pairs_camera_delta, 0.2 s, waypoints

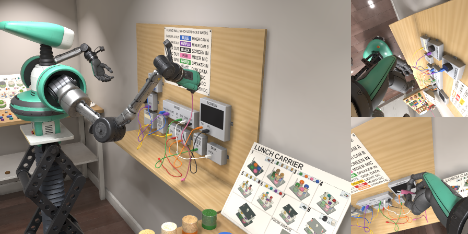R 49 -124 1382, -8 32 94, 100 -3 9, 0, tips 17 35 107, 24 55 108, 7 45 62, -10 43 56, -22 42 51. L -371 -245 2041, 78 37 -51, 6 -85 -52, 20, tips 15 -29 124, 21 -64 125, 4 -65 125, -12 -65 122, -28 -67 109. Base. Camera 737, 1 -96 -28

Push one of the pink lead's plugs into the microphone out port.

R: position x=-13 y=-44 z=-8 rotation rx=+0.8 ry=+0.4 rz=-0.1 grip=+1 thumb thumb_x=+5 thumb_y=+14 thumb_z=-9 index index_x=-3 index_y=-11 index_z=-7 middle middle_x=+0 middle_y=+0 middle_z=+1 ring ring_x=+0 ring_y=+0 ring_z=+0 little little_x=+1 little_y=+0 little_z=+0 | L: position x=+0 y=+0 z=+0 grip=-1 thumb thumb_x=+0 thumb_y=+0 thumb_z=+0 index index_x=+0 index_y=+1 index_z=+0 middle middle_x=+0 middle_y=+0 middle_z=+0 ring ring_x=+0 ring_y=+0 ring_z=+0 little little_x=+0 little_y=+0 little_z=+0 | base forward=+0 left=+0 turn_left=+0.0
